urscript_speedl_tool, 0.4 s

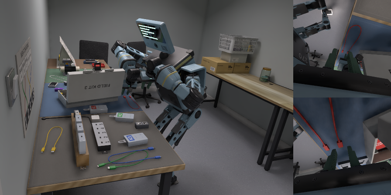R -105 590 1614, -26 86 44, -92 -8 -39, 30. L 37 473 1448, -18 87 47, -94 0 -35, 30. Base. Camera 630, 3 35 93, 100 -9 0

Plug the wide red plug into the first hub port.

speedl(in_tool([0.021, -0.008, 0.050, 0.04, 0.01, 0.01]), a=5) # right
rq_move(185) # right
speedl(in_tool([0.000, 0.000, 0.000, 0.00, 0.00, 0.00]), a=5) # left
rq_move(186) # left
set_base([0.000, 0.000, 0.000])
